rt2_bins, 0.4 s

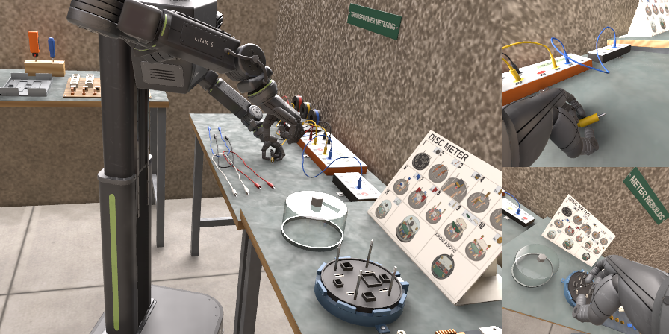R 395 -342 352, 1 0 -100, 98 17 1, 12, tips 14 22 91, 14 57 92, 5 37 62, -8 34 55, -18 33 50. L 324 389 -2, 7 -53 -85, -99 -13 0, 12, tips 14 -22 90, 14 -57 91, 6 -37 62, -8 -34 56, -18 -33 50. Base. Camera 454 -1341 731, -11 91 -40, 98 16 8

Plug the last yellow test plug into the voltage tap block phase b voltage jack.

0 128 128 128 128 128 128 218 128 128 128 128 128 128 128 128 128 128 128 128 128 128 128 128 128 128 128 128 128 241 128 124 128 128 132 128 127 128 129 128 128 128 128 128 128 128 128 128
